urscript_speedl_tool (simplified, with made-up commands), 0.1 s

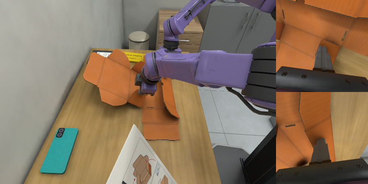R 132 520 670, -8 95 -31, 100 7 -5, 0. L 18 504 535, -21 91 37, -1 37 -93, 0. Base. Camera 566, 0 69 73, 100 0 0

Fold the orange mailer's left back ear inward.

right: speedl(in_tool([0.003, -0.002, -0.003, 0.00, 0.00, 0.00]), a=5)
right: rq_move(255)
left: speedl(in_tool([0.110, -0.013, 0.046, -0.85, 0.48, 0.08]), a=5)
left: rq_move(255)
set_base([0.000, 0.000, 0.00])
